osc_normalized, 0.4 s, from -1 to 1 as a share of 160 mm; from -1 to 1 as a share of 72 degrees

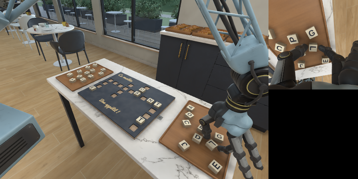R 444 -585 39, 0 -1 -100, -64 -77 1, 34, tips 0 -30 176, 30 124 157, 0 27 178, -30 125 157. Camera 58 -404 485, 76 29 -58, 36 -93 1

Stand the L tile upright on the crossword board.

[0.002, -0.001, -0.021, 0.000, 0.000, 0.000, 0.84, 0.000, 0.019, 0.000, 0.000, -0.013, 0.010, 0.000, -0.026, -0.005, 0.000, -0.009, 0.009]
